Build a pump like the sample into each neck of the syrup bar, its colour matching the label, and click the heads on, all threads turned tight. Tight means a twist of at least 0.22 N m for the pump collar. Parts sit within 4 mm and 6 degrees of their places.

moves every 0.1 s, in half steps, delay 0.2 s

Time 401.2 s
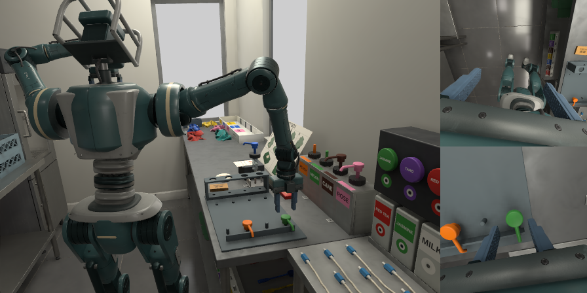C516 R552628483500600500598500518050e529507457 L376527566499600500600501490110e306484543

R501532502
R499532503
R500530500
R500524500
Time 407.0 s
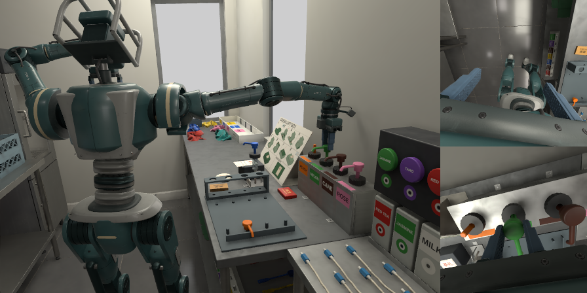C516 R605586529500600500518500402033e540522493 L376527566499600500600501490110e306484543

hold
R499512498
R499518498
R501522497
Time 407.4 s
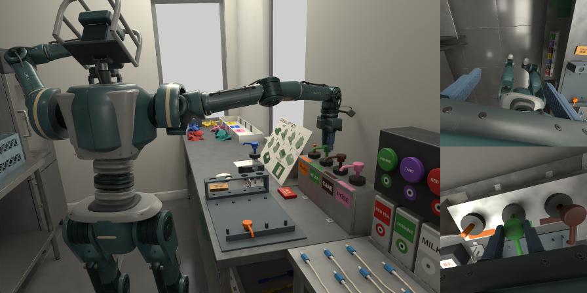C516 R605586529500600500518500402033e540522494 L376527566499600500600501490110e306484543

R501526497
R501528497
R500534496
R500540496
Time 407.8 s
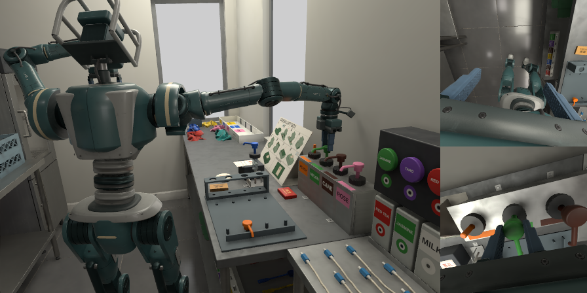C516 R605587530501600500518500402033e540522494 L375527566500600500600500490110e306484543

R500544496
hold
R502542493
hold
